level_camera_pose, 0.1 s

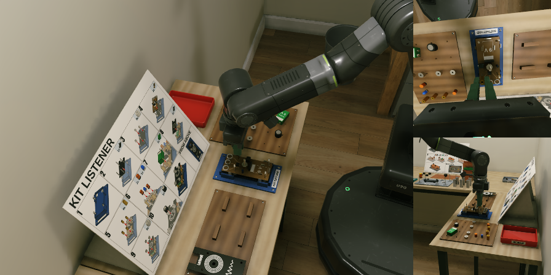R 17 921 699, 0 100 0, -31 0 -95, 11. Camera 995, -6 78 63, 100 8 0
R504730425500600500469500405011

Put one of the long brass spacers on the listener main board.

R504734425500600500469500405000
